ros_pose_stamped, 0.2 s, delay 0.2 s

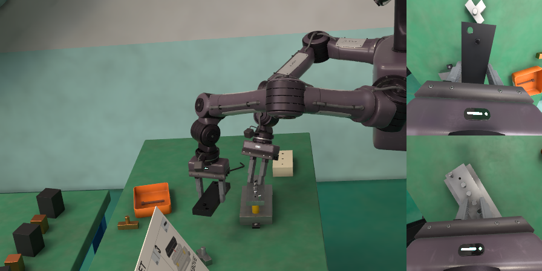R 497 99 95, 10 45 -89, 98 -20 0, 26. L 568 301 140, 0 0 -100, 100 0 0, 56. Base. Camera -62 1782 1053, 36 -84 -41, -93 -35 -9
right_pose: {position: {x: 0.4971, y: 0.0994, z: 0.0948}, orientation: {x: -0.753, y: -0.614, z: -0.186, w: 0.150}}
right_gripper: {position: 0.0256}
left_pose: {position: {x: 0.5683, y: 0.3013, z: 0.1401}, orientation: {x: 0.709, y: 0.705, z: 0.000, w: 0.002}}
left_gripper: {position: 0.0559}
base: {forward: 0.0000, left: 0.0000, turn_left: 0.000}

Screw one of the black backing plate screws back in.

right_pose: {position: {x: 0.4897, y: 0.0682, z: 0.1368}, orientation: {x: -0.752, y: -0.614, z: -0.187, w: 0.150}}
left_pose: {position: {x: 0.5679, y: 0.3011, z: 0.1445}, orientation: {x: 0.709, y: 0.705, z: 0.001, w: 0.001}}
left_gripper: {position: 0.0457}
